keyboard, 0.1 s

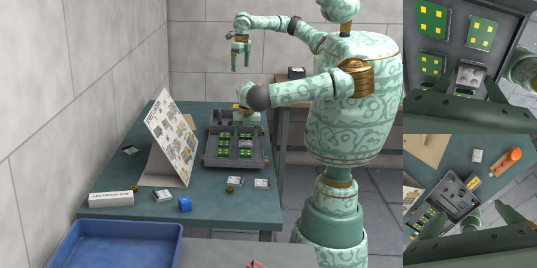R 187 483 1983, -1 100 0, 57 1 82, 110. L 185 709 1616, 0 100 0, 100 0 -8, 70. Base. Camera 792, 0 39 92, 100 0 0

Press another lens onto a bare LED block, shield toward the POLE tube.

L> r12 s1
